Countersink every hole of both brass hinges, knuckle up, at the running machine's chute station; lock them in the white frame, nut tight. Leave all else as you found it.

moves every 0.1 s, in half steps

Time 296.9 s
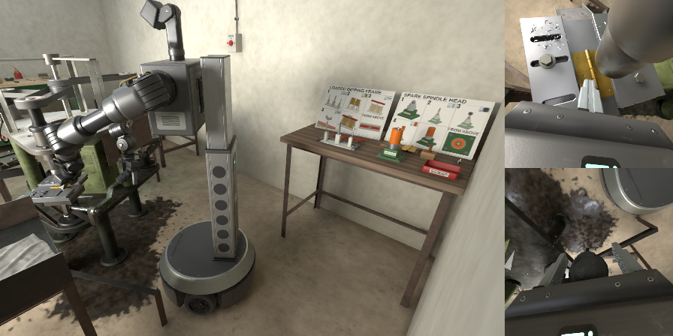C527 R331678561492599489583501445081e334577622 L258672534439576521532500595000e327583474

hold
hold
hold
hold
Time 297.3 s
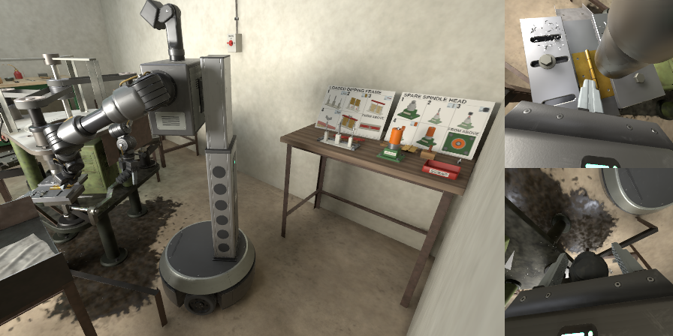C527 R331678561492599489583501445081e334577622 L258672534439576521532500595000e327583474

hold
hold
hold
hold
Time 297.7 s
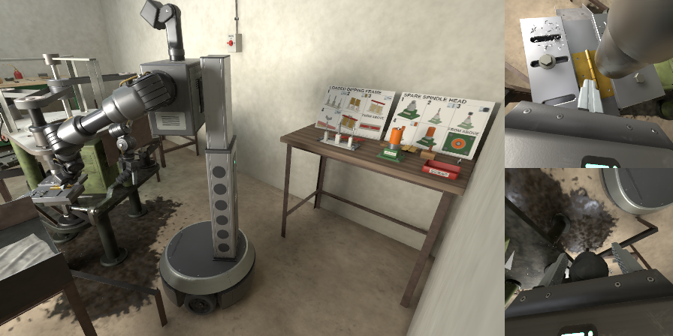C527 R331678561492599489583501445081e334577622 L258672534439576521532500595000e327583474

hold
hold
hold
hold
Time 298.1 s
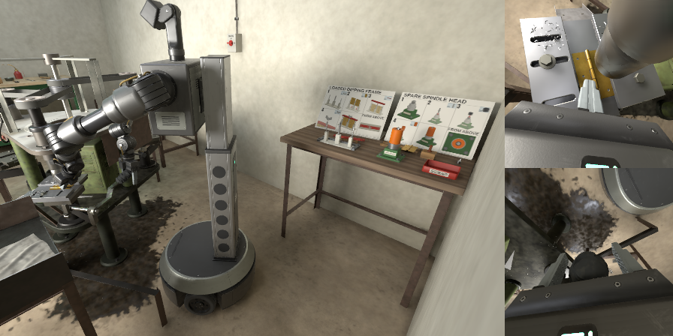C527 R331678561492599489583501445081e334577622 L258672534439576521532500595000e327583474

L498504500
L498494500
L502484500
L518482500
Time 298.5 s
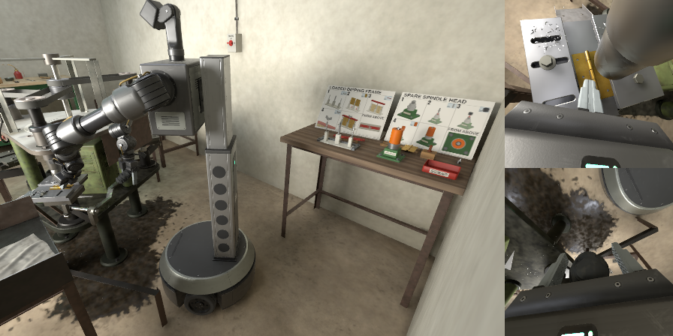C527 R331678561492599489583500444081e334577622 L257671534439577521532500595000e327582473

L540486502
L563492504
L573492503
L570494501
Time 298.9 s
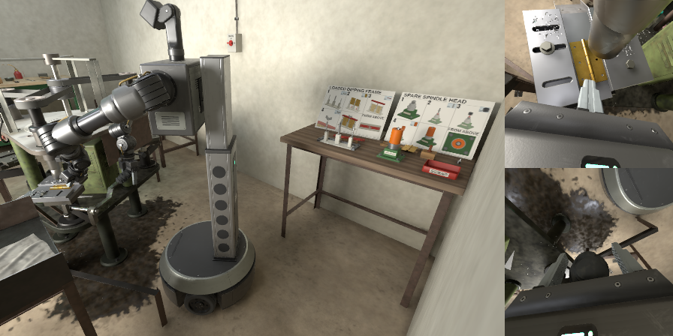C527 R331678561492599489583501445081e334577622 L266668535439576521532500595000e327582467

L560490502
L540478502
L524466500
L508472499
